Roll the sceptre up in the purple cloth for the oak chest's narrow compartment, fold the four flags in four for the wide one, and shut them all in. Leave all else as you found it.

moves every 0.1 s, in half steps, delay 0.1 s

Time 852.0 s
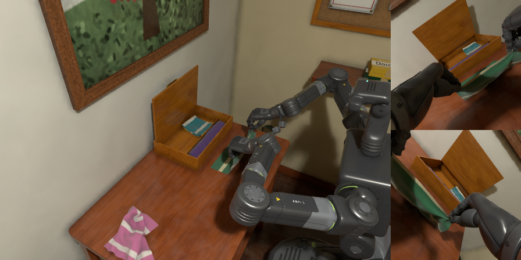C538 R571717525477595519407472525000t514540626i524550625m503550627r487547622l472549609e670665554 L548712476493596527575523439000t514457625i520446627m504450626r487453621l472451609e540666374

R533526480498500498500 L531526482
R533526482496502498500 L531528482500502500500
R533524482 L531526482e498510502
R535526480496500498500 L533526480498502500500e498510504
R533524480 L533524482e498510508
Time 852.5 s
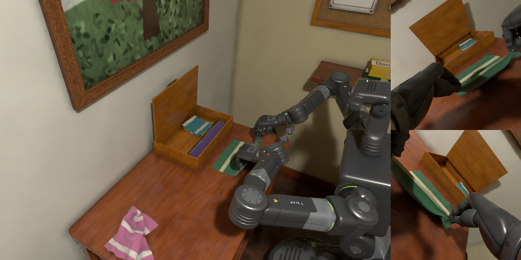C538 R580724520479596517407475526000t514540626i524550625m503550627r487547622l472549609e674669555 L557720472493596528575524438000t514457625i520446627m504450626r487453621l472451609e539669374

R527520484498500498500 L527520486e499510510
R519514489 L519516489
R510506493 L510506493
hold
hold
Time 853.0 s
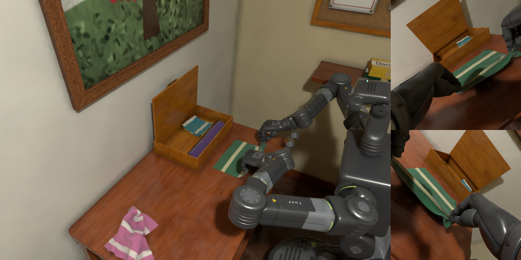C538 R586728517480597515407476527000t514540626i524550625m503550627r487547622l472549609e677672555 L562724469493596527574523437000t514457625i520446627m504450626r487453621l472451609e539672376

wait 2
R496496500 L494498502
R492496502498502500500 L488496505
R486496505 L479496509
R482494507498502502500 L473494510
R481494509 L469494512502500502500
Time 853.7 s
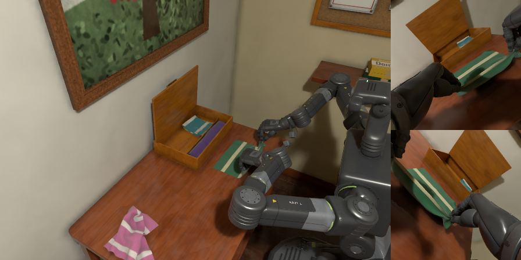C538 R583728518480597514407477528000t514540626i524550625m503550627r487547622l472549609e676672555 L558724471493596527574523437000t514457625i520446627m504450626r487453621l472451609e539672375

R481496509500502502500 L471494512
R479498509500502504500e486494499 L471496514500502502500e500494498
R479498511500504504500 L471498514500502502500e502496504
R479498511500504504500 L471498514e500498502
R479500509500504504500 L471502512502500504500
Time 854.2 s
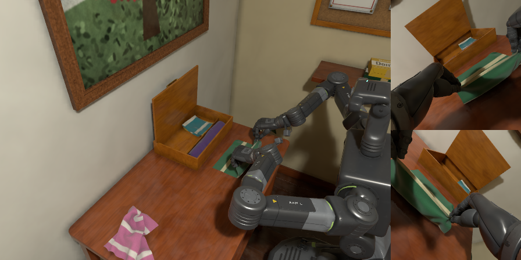C538 R578728521478596514408474530000t514540626i524550625m503550627r487547622l472549609e673671555 L550723475492596527574524437000t514457625i520446627m504450626r487453621l472451609e539671375

R479504509500502506500 L471504512502502504500
R479504509500502506500 L473506512502502504500
R481506509500504506500 L473508512
R484508507502504506500 L473510512502500504500
R484510507502502506500 L473514512502502506500
